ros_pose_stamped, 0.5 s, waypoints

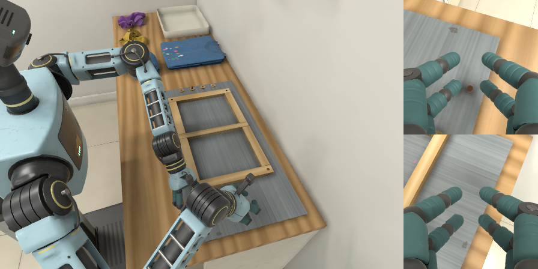R 522 -301 158, 59 21 -78, 33 -94 -1, 18, tips 19 -17 131, 19 17 131, -19 17 131, -19 -17 131. L 399 -224 60, 16 -69 -71, -97 -23 0, 23, tips 19 19 132, 19 -19 131, -19 -19 131, -19 19 131. Base. Camera 300 -558 798, 23 63 -75, 94 -33 1
right_pose: {position: {x: 0.5217, y: -0.3009, z: 0.1580}, orientation: {x: -0.929, y: -0.158, z: -0.329, w: 0.059}}
right_gripper: {position: 0.0177}
right_thumb: {thumb_x: 0.0186, thumb_y: -0.0167, thumb_z: 0.1314}
right_index: {index_x: 0.0186, index_y: 0.0172, index_z: 0.1314}
right_middle: {middle_x: -0.0186, middle_y: 0.0170, middle_z: 0.1312}
right_ring: {ring_x: -0.0186, ring_y: -0.0167, ring_z: 0.1314}
left_pose: {position: {x: 0.3990, y: -0.2243, z: 0.0597}, orientation: {x: 0.727, y: -0.571, z: 0.299, w: 0.237}}
left_gripper: {position: 0.0226}
left_thumb: {thumb_x: 0.0186, thumb_y: 0.0195, thumb_z: 0.1315}
left_index: {index_x: 0.0186, index_y: -0.0193, index_z: 0.1313}
left_middle: {middle_x: -0.0186, middle_y: -0.0192, middle_z: 0.1313}
left_ring: {ring_x: -0.0186, ring_y: 0.0193, ring_z: 0.1309}
base: {forward: 0.0000, left: 0.0000, turn_left: 0.000}

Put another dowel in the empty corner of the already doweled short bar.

right_pose: {position: {x: 0.5218, y: -0.3011, z: 0.1578}, orientation: {x: -0.929, y: -0.158, z: -0.329, w: 0.059}}
right_gripper: {position: 0.0174}
right_index: {index_x: 0.0186, index_y: 0.0169, index_z: 0.1313}
right_middle: {middle_x: -0.0186, middle_y: 0.0169, middle_z: 0.1315}
right_ring: {ring_x: -0.0186, ring_y: -0.0166, ring_z: 0.1314}
left_pose: {position: {x: 0.3997, y: -0.2223, z: 0.0494}, orientation: {x: 0.727, y: -0.571, z: 0.299, w: 0.237}}
left_index: {index_x: 0.0186, index_y: -0.0195, index_z: 0.1313}
left_middle: {middle_x: -0.0186, middle_y: -0.0193, middle_z: 0.1313}
left_ring: {ring_x: -0.0186, ring_y: 0.0193, ring_z: 0.1311}
